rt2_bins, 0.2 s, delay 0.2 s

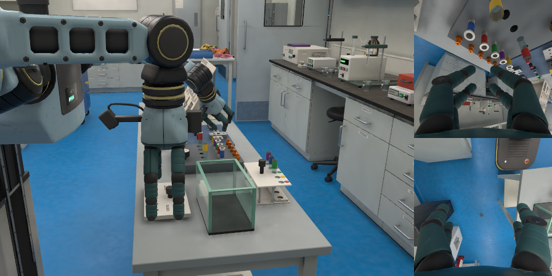R 349 -383 279, 0 0 -100, 0 100 0, 112, tips 19 -66 131, 19 66 131, -19 66 131, -19 -66 131. L 511 373 159, 38 45 -81, -76 65 0, 24, tips 19 20 131, 19 -20 131, -19 -20 131, -19 20 131. Base. Camera 375 -918 540, 6 95 -32, 100 -7 0

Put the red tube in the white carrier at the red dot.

0 128 128 128 128 128 128 0 128 128 128 128 128 128 128 128 128 128 128 128 116 144 123 128 129 132 201 128 128 128 128 128 128 128 128 128 128 128 128 128 128 128
